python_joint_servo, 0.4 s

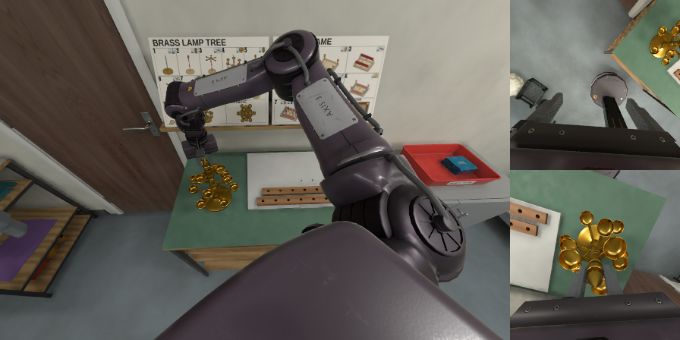R joints 110 23 -127 76 -66 24 -22, 581 -176 255, 0 0 -100, 25 97 0, 29. L joints 162 38 -136 111 -81 49 144, 416 233 502, 0 0 -100, 0 -100 0, 110. Torso joints 848. Base. Head -39 50. Camera 117 -48 754, 50 -40 -77, -62 -78 0
right.servo_j([1.915, 0.394, -2.215, 1.328, -1.143, 0.421, -0.392])
right.gripper.move(0.029)
left.servo_j([2.823, 0.666, -2.379, 1.942, -1.409, 0.862, 2.519])
left.gripper.move(0.110)
torso.move(0.848)
base.move(0.000, 0.000, 0.000)
head.move(-0.674, 0.872)

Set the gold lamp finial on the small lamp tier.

right.servo_j([1.896, 0.390, -2.217, 1.320, -1.131, 0.411, -0.391])
right.gripper.move(0.000)
left.servo_j([2.821, 0.664, -2.379, 1.940, -1.408, 0.862, 2.518])
